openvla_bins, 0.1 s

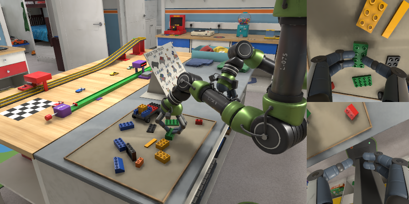R 288 28 922, 3 91 42, 77 -29 57, 21, tips 0 -19 130, 12 18 131, -12 18 131. L 76 126 942, 3 91 41, -94 -11 31, 14, tips 0 17 130, 12 -15 131, -12 -15 131. Base. Camera 533, -3 -91 -41

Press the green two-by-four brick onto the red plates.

128 128 128 128 128 128 42 128 128 128 128 128 128 128 128 128 128 126 127 128 128 128 0 128 128 128 128 128 128 128 128 128 128 128 128
